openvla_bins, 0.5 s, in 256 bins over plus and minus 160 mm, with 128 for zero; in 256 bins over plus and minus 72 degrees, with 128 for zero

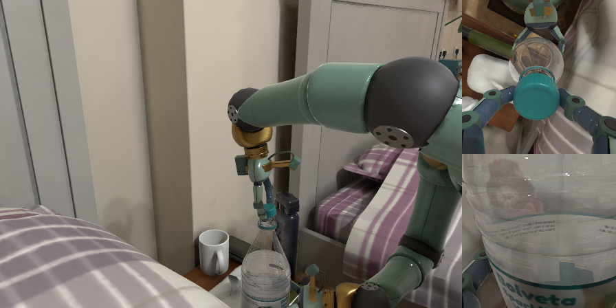R 63 253 636, -97 2 23, 22 -30 93, 78, tips 0 -32 98, 0 57 91. L 59 96 595, 18 95 25, -33 30 -90, 24, tips 0 16 95, 0 -19 96. Camera 605, 0 -95 -32

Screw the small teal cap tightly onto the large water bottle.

128 128 128 128 128 128 193 128 128 128 128 128 128 130 126 128 134 123 143 28 128 128 128 128 128 128
